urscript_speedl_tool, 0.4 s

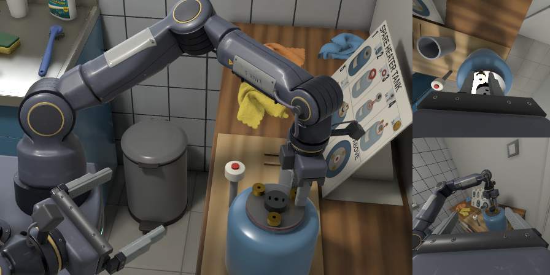R -98 600 538, 70 14 70, 67 21 -71, 110. L 192 794 750, 0 100 0, 10 0 -99, 32. Base. Camera 1773, 1 66 75, 100 -2 0

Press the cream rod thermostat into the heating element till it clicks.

speedl(in_tool([0.000, 0.000, 0.000, 0.00, 0.00, 0.00]), a=5) # right
rq_move(0) # right
speedl(in_tool([0.001, -0.001, -0.011, 0.00, 0.00, 0.00]), a=5) # left
rq_move(167) # left
set_base([0.000, 0.000, 0.000])
